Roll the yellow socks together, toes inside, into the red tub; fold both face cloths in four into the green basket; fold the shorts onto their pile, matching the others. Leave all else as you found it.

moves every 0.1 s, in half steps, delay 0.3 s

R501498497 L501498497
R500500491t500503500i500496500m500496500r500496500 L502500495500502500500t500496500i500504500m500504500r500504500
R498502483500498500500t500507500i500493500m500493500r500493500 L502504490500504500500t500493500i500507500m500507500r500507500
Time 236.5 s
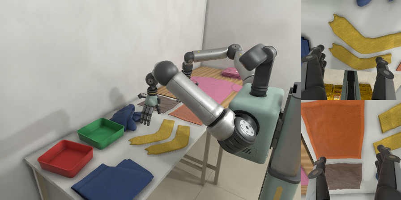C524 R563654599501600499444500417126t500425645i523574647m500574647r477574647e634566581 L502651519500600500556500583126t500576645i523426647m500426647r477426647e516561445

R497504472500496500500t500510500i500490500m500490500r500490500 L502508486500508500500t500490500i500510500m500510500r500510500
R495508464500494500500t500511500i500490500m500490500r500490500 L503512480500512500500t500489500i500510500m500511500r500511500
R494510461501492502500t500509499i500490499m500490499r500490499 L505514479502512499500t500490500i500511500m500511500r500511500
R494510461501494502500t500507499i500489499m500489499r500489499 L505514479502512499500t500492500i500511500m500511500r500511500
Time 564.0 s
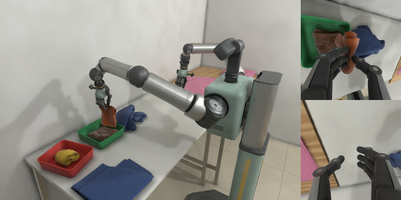C524 R561646631495600493437491423032t500474645i523523647m500524646r477523647e638568626 L430642541510593534553466577004t500511645i523485646m500489646r477485646e487573469

L494528488508502494500
L489526483506502495500
L488524481506500495500
L487522479506500495500
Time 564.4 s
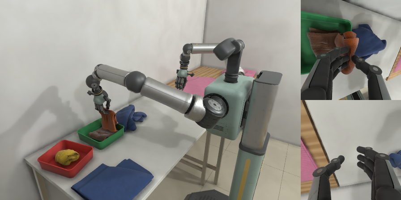C524 R561646631495600493437491423032t500474645i523523647m500524646r477523647e638568626 L429650539516590540551458575004t500511645i523485646m500489646r477485646e484580467

L488522477504500496500
L487522475504500496500
L488522477
L487522479
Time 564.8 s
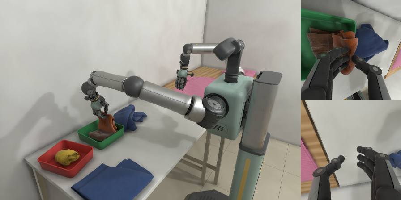C524 R561646631495600493437491423032t500474645i523523647m500524646r477523647e638568626 L426656535521588543550453572004t500511645i523485646m500489646r477485646e482584466

L487520479
L489522479497500499500
L489522479
L488522481496502502500
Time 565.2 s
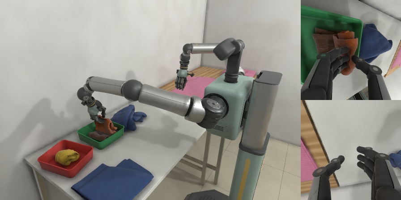C524 R561646631495600493437491423032t500474645i523523647m500524646r477523647e638568626 L423661531522587545549451572004t500511645i523485646m500489646r477485646e481588465

L490522480
L491520482495500503500
L492518484493500504500
L495514487491500505500
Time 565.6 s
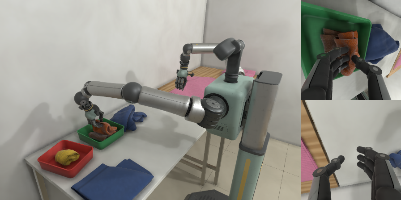C524 R561646631495600493437491423032t500474645i523523647m500524646r477523647e638568626 L420666527523588543550452572004t500511645i523485646m500489646r477485646e481591467

L495514487490500507500
L496514488490500507500
L496514488489500505500
L496512488489500505500
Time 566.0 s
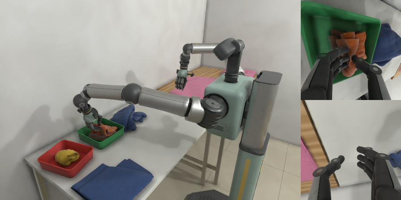C524 R561646631495600493437491423032t500474645i523523647m500524646r477523647e638568626 L418670524521590538551457574004t500511645i523485646m500489646r477485646e481593469

L497510490491500505500
L498508492493500504500
L500506496
hold
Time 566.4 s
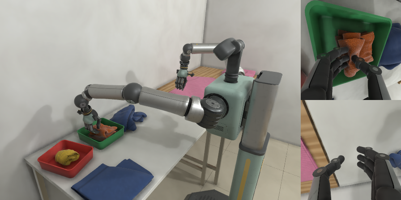C524 R561646631495600493437491423032t500474645i523523647m500524646r477523647e638568626 L416673521517594531553465577004t500510645i523485646m500489647r477485646e481593471

hold
L503498496
hold
hold
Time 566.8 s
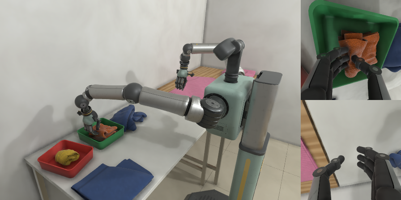C524 R561646631495600493437491423032t500474645i523523647m500524646r477523647e638568626 L415675520515595528553468578004t500510645i523485646m500489647r477485646e482593473

hold
L504498498
L505496497
hold
L504498498
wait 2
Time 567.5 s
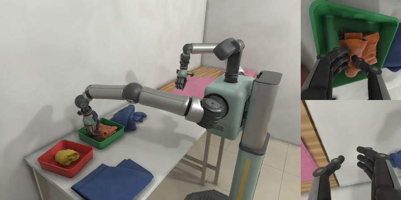C524 R561646631495600493437491423032t500474645i523523647m500524646r477523647e638568626 L415675520515595528553469578004t500510645i523485646m500489647r477485646e481593472

L503500496499500503500
L503500496497500504500
L502498495495500503500
L500498496493500504500
L500500496494500505500
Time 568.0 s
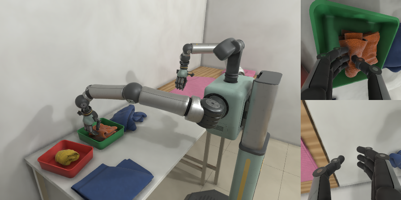C524 R561646631495600493437491423032t500474645i523523647m500524646r477523647e638568626 L415675520514595527554470579004t500510645i523485646m500489647r477485646e481593472

L501500493494500505500e504508516
L501500493494500505500
L499500494494500505500
L499500494493500504500
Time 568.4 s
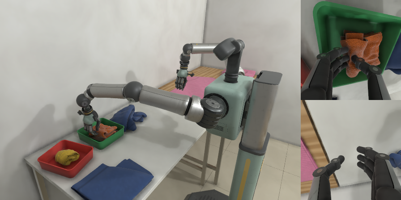C524 R561646631495600493437491423032t500474645i523523647m500524646r477523647e638568626 L415675519511597523555475580004t500510645i523485646m500489647r477485646e482592473

L502500495493500504500
L502500495494500505500
L501500493496500504500e502510513
L501500493496500504500
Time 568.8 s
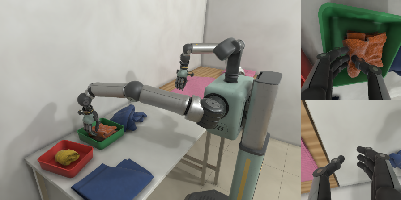C524 R561646631495600493437491423032t500474645i523523647m500524646r477523647e638568626 L414675518508598517556482581004t500510645i523485646m500489647r477485646e483592476

L501502493493500504500
L499500494493500504500
L502500495494500505500
L502500495494500505500
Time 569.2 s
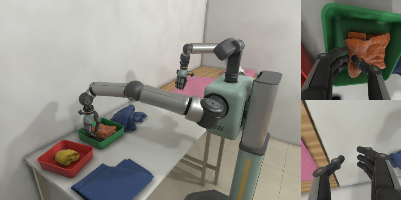C524 R561646631495600493437491423032t500474645i523523647m500524646r477523647e638568626 L413676517505599514556486582004t500510645i523485646m500489647r477485646e483592476

L501498493494500505500
L501500493493500504500e504512521
L499500494493500504500e502516521
L500500496494500505500e504510516
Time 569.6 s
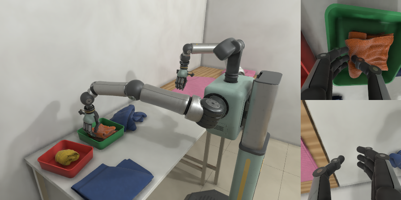C524 R561646631495600493437491423032t500474645i523523647m500524646r477523647e638568626 L413676516501600508557493582004t500510645i523485646m500489647r477485646e483591478

L502500495494500505500e502510513
L501500493493500504500e503508514
L501500493495500503500e504508516
L501498493494500505500e502510513
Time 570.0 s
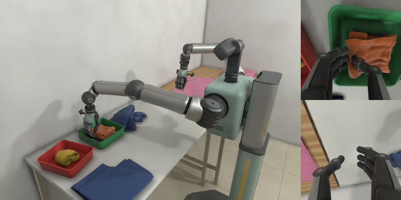C524 R561647631495600493437491423032t500474645i523523647m500524646r477523647e638568626 L412676516498600503557498582003t500510645i523485646m500489647r477485646e484592480

L502500495494500505500e501510511
L501500493496500504500e505508513
L501500493495500503500e505504515
L502500495495500503500e505504513
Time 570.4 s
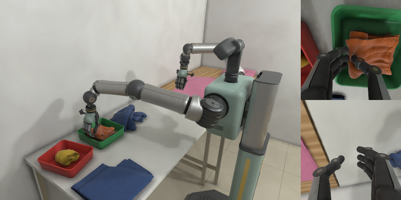C524 R561646631495600493437491423032t500474645i523523647m500524646r477523647e638568626 L412677515495600499557504582003t500510645i523485646m500489647r477485646e484592481

L503498496e505506513
Le500512509
hold
hold
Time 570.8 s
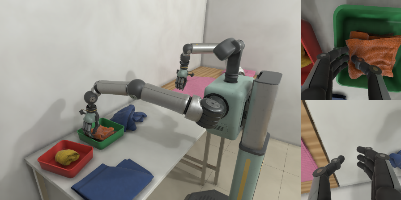C524 R561646631495600493437491423032t500474645i523523647m500524646r477523647e638568626 L411677514493600495557508582003t500510645i523485646m500489647r477485646e485592482

hold
L504498498499500503500t500506500i500502500m500498500r500502500
L504500498497500504500t500511500i500498500m500494500r500498500
L506500499495500503500t500515500i500494500m500489499r500494500
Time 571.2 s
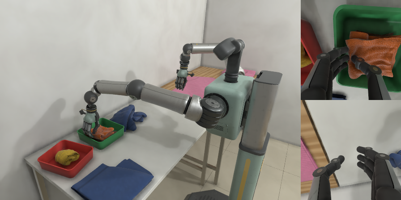C524 R561646631495600493437491423032t500474645i523523647m500524646r477523647e638568626 L411677514493600495557508582003t500510645i523485646m500489647r477485646e485593483

L507502501495500503500
L505502502496500504500t500505500m500495500
L504502500
L504500498496500502500t500499500
